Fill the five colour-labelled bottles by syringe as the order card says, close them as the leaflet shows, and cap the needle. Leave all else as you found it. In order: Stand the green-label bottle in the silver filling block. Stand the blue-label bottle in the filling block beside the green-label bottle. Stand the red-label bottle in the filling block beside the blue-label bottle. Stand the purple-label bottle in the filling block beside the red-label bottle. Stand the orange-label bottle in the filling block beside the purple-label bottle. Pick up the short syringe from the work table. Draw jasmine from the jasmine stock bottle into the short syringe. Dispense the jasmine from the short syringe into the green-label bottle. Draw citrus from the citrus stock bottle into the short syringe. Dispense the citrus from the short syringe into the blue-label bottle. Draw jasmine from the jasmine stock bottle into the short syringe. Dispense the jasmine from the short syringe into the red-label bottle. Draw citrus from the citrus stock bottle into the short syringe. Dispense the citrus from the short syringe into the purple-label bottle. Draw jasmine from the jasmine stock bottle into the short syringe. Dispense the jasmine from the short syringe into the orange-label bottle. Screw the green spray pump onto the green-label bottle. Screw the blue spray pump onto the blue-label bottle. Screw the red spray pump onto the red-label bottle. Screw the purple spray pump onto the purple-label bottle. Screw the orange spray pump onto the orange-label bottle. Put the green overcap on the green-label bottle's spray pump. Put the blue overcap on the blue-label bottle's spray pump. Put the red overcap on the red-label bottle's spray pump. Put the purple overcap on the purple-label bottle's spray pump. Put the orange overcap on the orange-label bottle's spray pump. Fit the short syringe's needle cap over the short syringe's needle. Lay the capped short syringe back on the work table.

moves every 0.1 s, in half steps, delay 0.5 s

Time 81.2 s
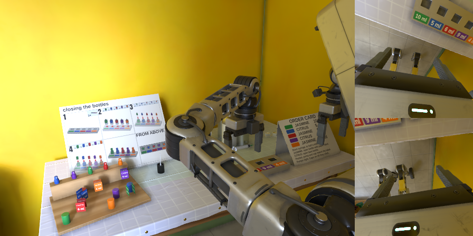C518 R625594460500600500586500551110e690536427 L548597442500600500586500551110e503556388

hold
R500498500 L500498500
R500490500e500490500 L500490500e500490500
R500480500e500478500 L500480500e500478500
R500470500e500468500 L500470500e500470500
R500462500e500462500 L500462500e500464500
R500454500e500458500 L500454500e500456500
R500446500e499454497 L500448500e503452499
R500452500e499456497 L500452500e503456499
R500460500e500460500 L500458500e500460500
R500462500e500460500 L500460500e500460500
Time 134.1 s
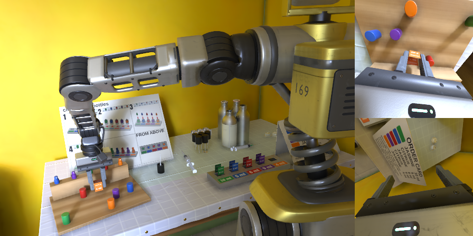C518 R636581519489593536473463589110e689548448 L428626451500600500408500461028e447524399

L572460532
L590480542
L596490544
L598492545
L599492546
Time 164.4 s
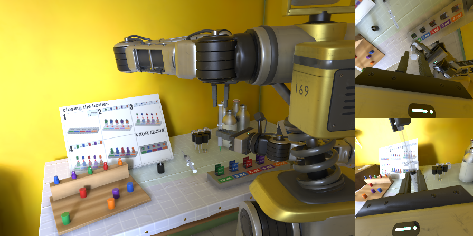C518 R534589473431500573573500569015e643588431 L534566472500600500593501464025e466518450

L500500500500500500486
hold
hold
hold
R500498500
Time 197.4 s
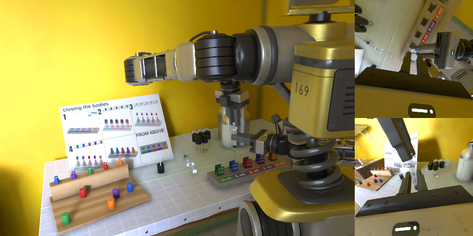C518 R547594480420502560560500580015e659585422 L549584479514598511562500422015e471529454

hold
L501508498
R498496499 L499506497
R500498500 L501504498
R500500500 L500502500500500500510
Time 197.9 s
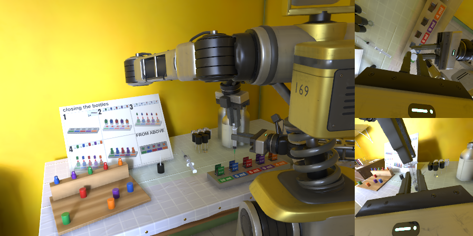C518 R547594479420502560560500580015e659585422 L549585479514598511562500422015e471529454

hold
hold
hold
R500500500 L500496500
R500478500 L500474500
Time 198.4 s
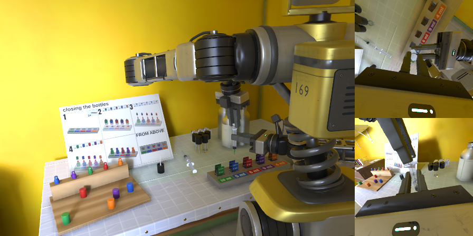C518 R547594479420501559559500580015e659585422 L549585479514598511562500422015e472529454

R502452504500502500500 L501450503500498500500
R504442522500506500500e510488546 L503440521500490500500
R507444543500512500500e503486560 L507442543501482498500
R508454566500518500500 L506452565502472497500
R509464576500522500500 L509462576505466496500
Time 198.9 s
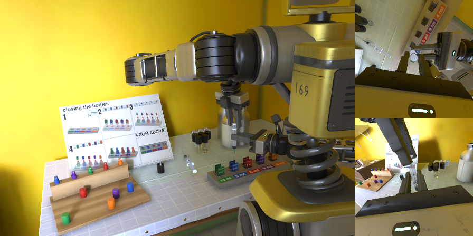C518 R547594479420501559559500580015e659585422 L549585479514598511562500422025e472529454

R510466582500524500500 L510468582505464496500
R511468583500524500500 L510468584505466496500
R513468584500524500500e471492543 L510468584505466496500
R511468583498524499500e470490545 L508466583507464497500
R511468583500524500500e465490541 L508468583507464497500
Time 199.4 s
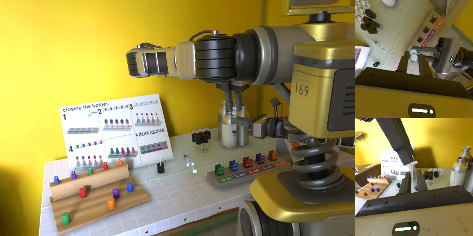C518 R549580488425501566566500575015e659583432 L550571488513598514572500431025e474522457

R511468583500524500500 L508468583507464497500
R511468583500524500500 L510468582507464500500
R511468583500524500500 L510468582507466500500
R512468581500524500500 L508468583507466500500
R511470580500524500500e456480540 L508468583507464500500
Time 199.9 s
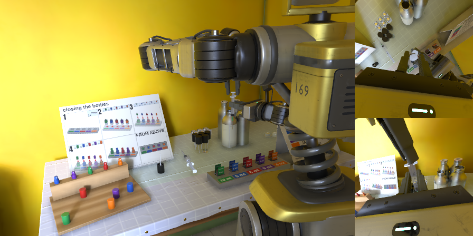C518 R551571511442501581581500558015e651581443 L552562510511597522591500458025e484518464

R511474580500522500500 L510472582507466500500
R512482574500520500500 L509482576507468500500
R508506549500514500500 L504506551506478502500
R503526524500508500500 L502526526504490501500
R500524507 L500524510
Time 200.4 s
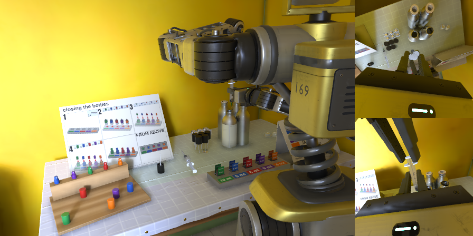C518 R554563534461501592592500539015e639578453 L555553533503596529600500491025e499512471

hold
hold
hold
R498518499 L500518500
R498538499 L500538500
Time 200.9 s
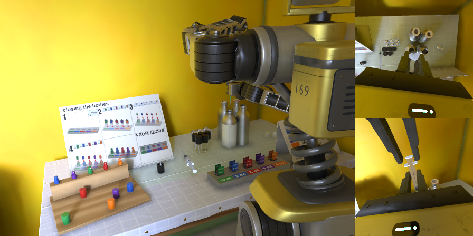C518 R557562550476501597597500524015e630575459 L557552549495594533599500515025e516510474

R498554499e498508489 L500554500
R498562499e498508489 L500562500500498500497
R501566498e495510487 L501568498
R500564500e492508487 L501566498
R500558500e491506492 L500556500
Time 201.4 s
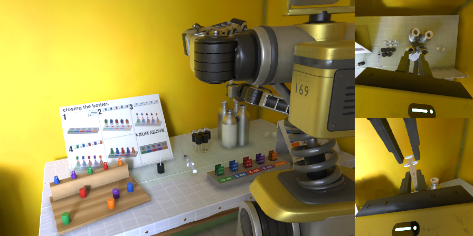C518 R557564550476501597597500524015e630575458 L557554549495594534599500515025e516511474

R500546500e492504494 L499544502
R501524498e495502497 L500526500
Re498500499
R500500500
L500498500500500500486
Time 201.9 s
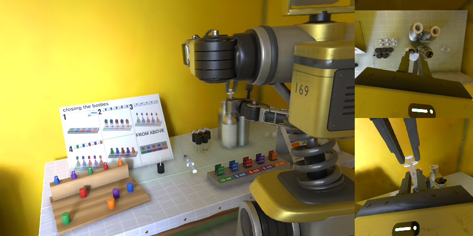C518 R556580550476501597597500524015e628578455 L557571549495594533599500515022e515520474

hold
hold
L500500500
hold
R500504500 L500496500
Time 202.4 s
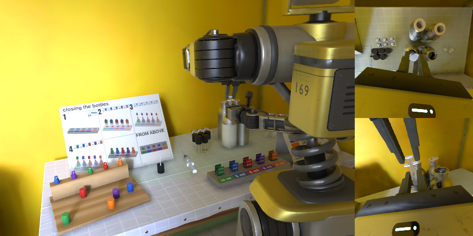C518 R556587550476501597597500524015e627578454 L557577549495594534599500515022e515523474

R500508500500502500500 L500494500
R500512500 L500490500
L500486500
R503514499 L502486501
R503514499 L502486501
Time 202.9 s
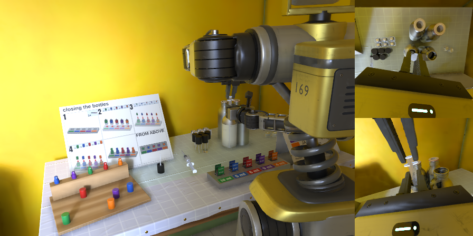C518 R556587550476501597597500524015e627578454 L557577549495594534599500515015e515523474

L502486501
L502486501
L501486498
L501486498
hold
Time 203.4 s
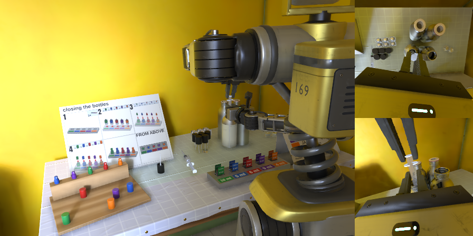C518 R556587550477499597597500523015e627578454 L556576549495594533599500515015e515522474

L502488501
L502488501
L500488500
L501488498
L501488498
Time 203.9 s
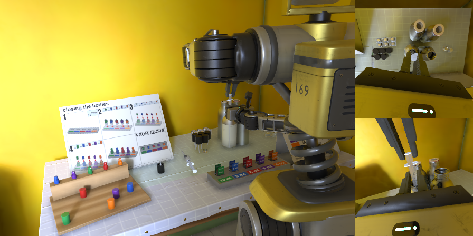C518 R556586550477499597597500523015e627578454 L557575549494594533599500515015e515522474

L501488498
L500488500
L501482498
L501482498
L501484498
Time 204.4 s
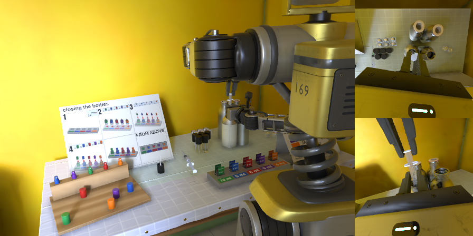C518 R556586550477499597597500523015e627578454 L557574549495594533599500515015e515521474

L503486499
hold
L501488498
L501488498
hold
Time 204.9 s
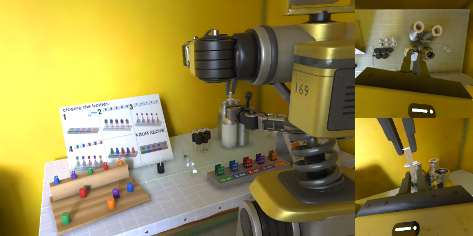C518 R556586550477498597597500523015e627578454 L557572549494594533599500515015e515520474

hold
hold
hold
L500486500
R501514498 L500482500
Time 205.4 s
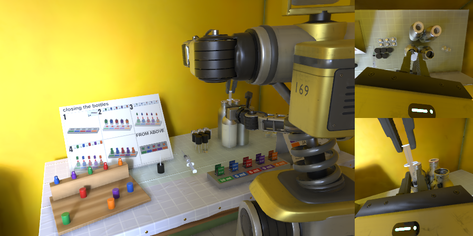C518 R556586550477498597597500523015e627578454 L557571549495594533599500515015e515519474

R501514498 L500482500
L501484498
hold
L501488498
R501516498
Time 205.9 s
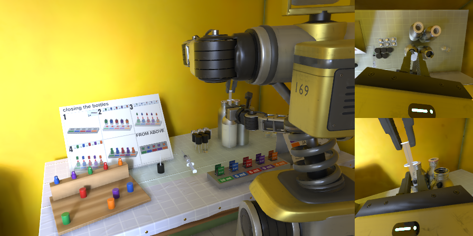C518 R556586550477499597597500523015e627578454 L557570549495594533599500515015e515519474

R501512498 L500494500
R501510498
R503508499 L502506501501500498510
hold
R501504498 L498506499
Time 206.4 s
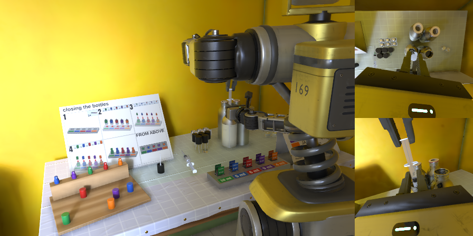C518 R556586550477498597597500523015e627578454 L557568549494594533599500515015e515518474

R500498500
R500494500 L498500499499500502500
R500474500 L500478500
R500450500 L500452500
R500430500 L501430498
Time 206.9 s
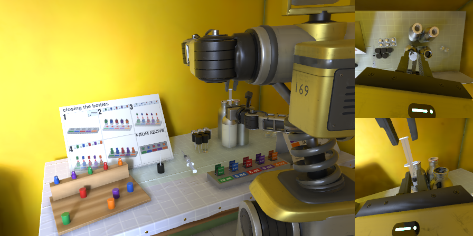C518 R557587550477501597597500523015e627578454 L557568549495594534599499515025e514518474

R500420500e511488520 L501420498
R500414500 L500416500
R500422493500498500500 L500422493500504500500
R503452463500490500500 L503454463500514500500
R506488431500484500500 L506490431500524500500
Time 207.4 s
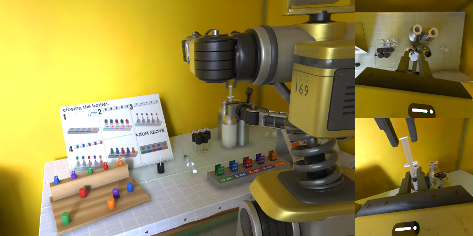C518 R557581550477501597597500523015e628578454 L557563549495594534599500515025e515516474

R506516410500480500500e565522462 L508516411500530500500
R507530401502476501500e570520454 L510530400500534500500
R507538398502476501500e571518446 L511538396500536500500
R508538396500476500500 L511540396498538499500
R508538396500476500500 L511538396497538501500
